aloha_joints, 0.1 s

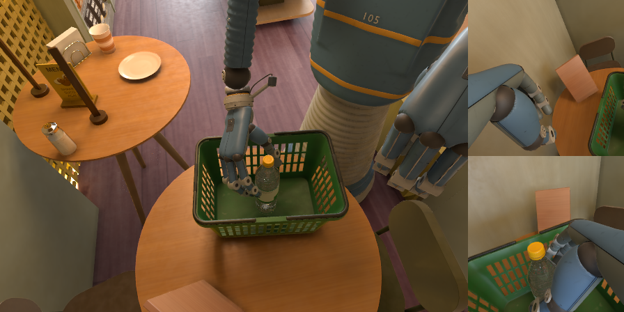R joints 121 -6 5 102 -47 37 70, 728 -3 217, -3 64 -77, 100 5 0, 102, tips 27 10 198, 37 138 200, 7 139 200, -22 140 194. L joints 154 29 30 101 -68 -44 49, 725 268 557, 0 0 -100, -100 0 0, 31, tips 27 -46 198, 37 -103 200, 7 -103 200, -22 -104 194. Torso joints 380. Camera 1107 243 994, -40 -39 -83, -62 78 -7
[2.688, 0.512, 0.527, 1.754, -1.180, -0.764, 0.851, 0.20, 0.027, -0.046, 0.198, 0.037, -0.103, 0.200, 0.007, -0.103, 0.200, -0.022, -0.104, 0.194, 2.120, -0.103, 0.089, 1.778, -0.825, 0.647, 1.229, 0.67, 0.027, 0.010, 0.198, 0.037, 0.138, 0.200, 0.007, 0.139, 0.200, -0.022, 0.140, 0.194, 0.380]

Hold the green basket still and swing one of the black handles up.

[2.688, 0.512, 0.527, 1.754, -1.180, -0.764, 0.851, 0.20, 0.027, -0.046, 0.198, 0.037, -0.103, 0.200, 0.007, -0.104, 0.200, -0.022, -0.104, 0.194, 2.123, -0.104, 0.090, 1.781, -0.824, 0.647, 1.229, 0.67, 0.027, 0.011, 0.198, 0.037, 0.139, 0.200, 0.007, 0.139, 0.200, -0.022, 0.140, 0.194, 0.380]
